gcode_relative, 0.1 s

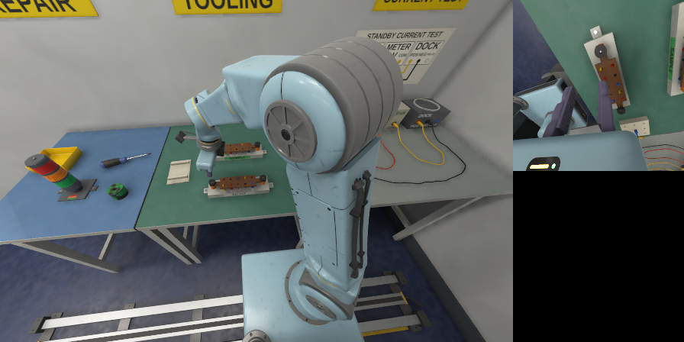R 409 287 165, 2 13 -99, 99 -13 0, 32. Base. Camera 17 177 584, 64 -6 -77, -10 -100 0

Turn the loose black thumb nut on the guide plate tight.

G91 G1 X-9.5 Y-8.6 Z15.1 A3.0 B-0.3 C0.0 S32.5
